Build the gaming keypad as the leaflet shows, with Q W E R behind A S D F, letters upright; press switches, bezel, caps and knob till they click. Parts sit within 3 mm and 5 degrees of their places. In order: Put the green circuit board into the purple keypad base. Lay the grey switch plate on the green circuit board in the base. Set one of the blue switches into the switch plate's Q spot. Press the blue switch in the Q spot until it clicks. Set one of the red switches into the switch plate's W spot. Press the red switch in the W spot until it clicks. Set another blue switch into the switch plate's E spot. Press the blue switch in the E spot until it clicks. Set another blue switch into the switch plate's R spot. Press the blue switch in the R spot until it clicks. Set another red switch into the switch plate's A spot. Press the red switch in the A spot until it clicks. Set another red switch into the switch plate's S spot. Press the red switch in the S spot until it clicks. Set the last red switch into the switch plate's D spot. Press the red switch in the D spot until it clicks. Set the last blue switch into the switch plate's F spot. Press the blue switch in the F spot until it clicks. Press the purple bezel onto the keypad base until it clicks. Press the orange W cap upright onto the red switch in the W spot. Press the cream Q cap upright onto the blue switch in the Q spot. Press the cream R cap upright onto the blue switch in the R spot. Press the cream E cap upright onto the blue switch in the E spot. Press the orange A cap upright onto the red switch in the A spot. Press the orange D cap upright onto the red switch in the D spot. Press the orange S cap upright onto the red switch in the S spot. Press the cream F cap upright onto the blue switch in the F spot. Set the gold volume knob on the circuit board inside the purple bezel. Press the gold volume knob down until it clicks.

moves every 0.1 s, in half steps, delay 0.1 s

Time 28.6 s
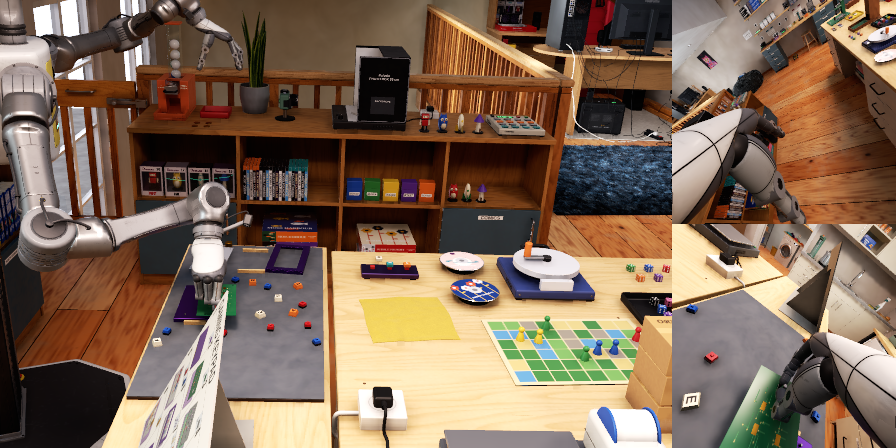C523 R439692581502600500506500400000t518538623i520560624m507548568r489546560e359647564 L414599792500600500407500464104t509510633i525388635m506387635r489387631e327583837

R451512550502506504500e525452482
R467512532e517478494
R481510518503502503500e508494500
hold
hold
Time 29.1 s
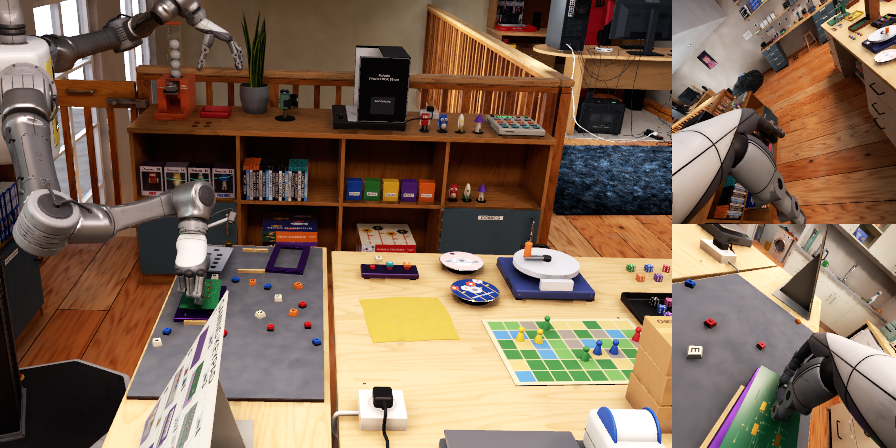C523 R429696592501600500502500400000t518538623i520560624m507548568r489546560e363637559 L414599792500600500407500464104t509510633i525388635m506387635r489387631e327583837

hold
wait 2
R499498501
R497498503
hold
hold
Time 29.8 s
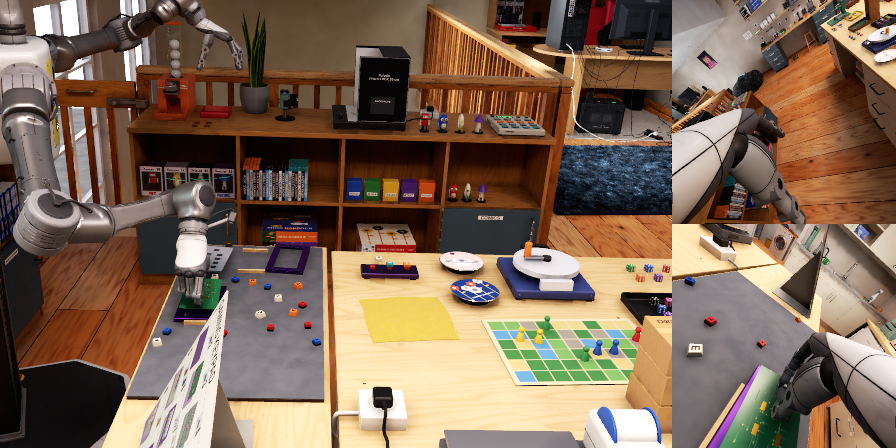C523 R428696593500600501502501400000t518538623i520560624m507548568r489546560e363637559 L414599792500600500407500464104t509510633i525388635m506387635r489387631e327583837

hold
R497502500500504497500
R496506499500506494500
R494510497500506494500
R494510497498506496500
